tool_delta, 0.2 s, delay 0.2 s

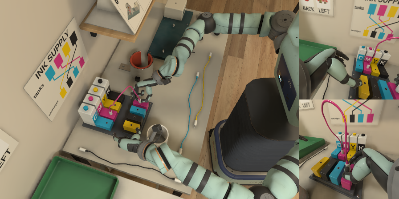R -44 861 487, -23 70 -68, -95 0 32, 3, tips 15 28 91, 15 49 91, 6 38 53. L -86 806 332, -18 61 78, 97 0 23, 48, tips 13 2 103, 12 -80 105, 6 -37 62. Base. Camera 1739, 0 87 50, 100 0 0

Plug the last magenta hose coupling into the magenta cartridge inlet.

R496499500500500500497t499508497i501493497m500500500 L500500500t500500500m500500500
